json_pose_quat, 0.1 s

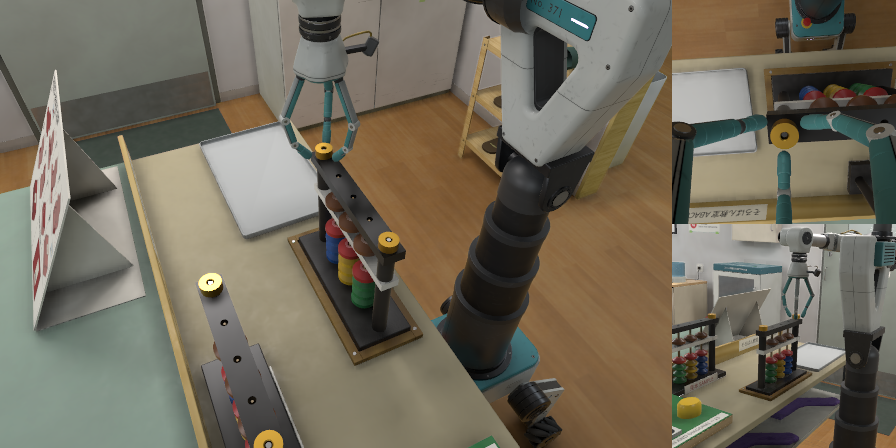R 333 -171 245, 0 1 -100, 55 83 0, 41, tips 0 -28 199, 23 14 199, -23 14 199. Base. Camera 607 465 765, -30 -63 -71, -91 42 0
{"arm": {"position": [0.333, -0.171, 0.245], "rotation": [0.003, -0.289, -0.957, -0.003], "gripper": 0.041, "thumb": [0.000, -0.028, 0.199], "index": [0.023, 0.014, 0.199], "middle": [-0.023, 0.014, 0.199]}, "base": [0.000, 0.000, 0.000]}

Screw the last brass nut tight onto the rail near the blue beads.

{"arm": {"rotation": [0.003, -0.290, -0.957, -0.003], "gripper": 0.037, "thumb": [0.000, -0.024, 0.199], "index": [0.021, 0.012, 0.199], "middle": [-0.020, 0.012, 0.199]}}
